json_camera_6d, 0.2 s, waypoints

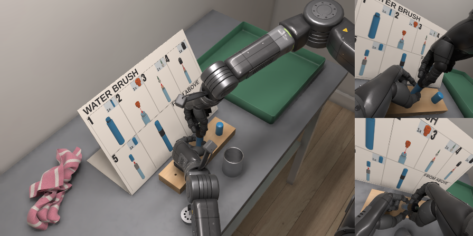R 60 33 1125, 13 83 54, -50 -41 76, 17, tips 13 30 123, 23 59 124, 6 65 125, -10 40 58, -22 40 53. L 59 70 1157, 44 -26 86, 87 37 -34, 8, tips 16 -30 124, 17 -60 126, 6 -45 63, -10 -43 56, -22 -42 51. Camera 1008, -2 -64 -76
{"right": {"position": [0.060, 0.033, 1.125], "rotation": [-0.855, 0.370, -0.364, -0.503, -0.414, 0.759], "gripper": 0.017, "thumb": [0.013, 0.030, 0.123], "index": [0.023, 0.059, 0.124], "middle": [0.006, 0.065, 0.125], "ring": [-0.010, 0.040, 0.058], "little": [-0.022, 0.040, 0.053]}, "left": {"position": [0.059, 0.070, 1.157], "rotation": [0.233, -0.893, -0.385, 0.866, 0.371, -0.336], "gripper": 0.008, "thumb": [0.016, -0.030, 0.124], "index": [0.017, -0.060, 0.126], "middle": [0.006, -0.045, 0.063], "ring": [-0.010, -0.043, 0.056], "little": [-0.022, -0.042, 0.051]}}

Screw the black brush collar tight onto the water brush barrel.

{"right": {"position": [0.060, 0.033, 1.125], "rotation": [-0.864, 0.361, -0.352, -0.486, -0.413, 0.770], "gripper": 0.003, "thumb": [0.018, 0.045, 0.119], "index": [0.022, 0.054, 0.123], "middle": [0.005, 0.054, 0.121], "ring": [-0.010, 0.041, 0.057], "little": [-0.021, 0.041, 0.052]}, "left": {"position": [0.059, 0.070, 1.157], "rotation": [0.231, -0.894, -0.385, 0.868, 0.368, -0.334], "gripper": 0.000, "thumb": [0.020, -0.048, 0.118], "index": [0.019, -0.040, 0.118], "middle": [0.006, -0.045, 0.063], "ring": [-0.011, -0.043, 0.056], "little": [-0.022, -0.042, 0.051]}}
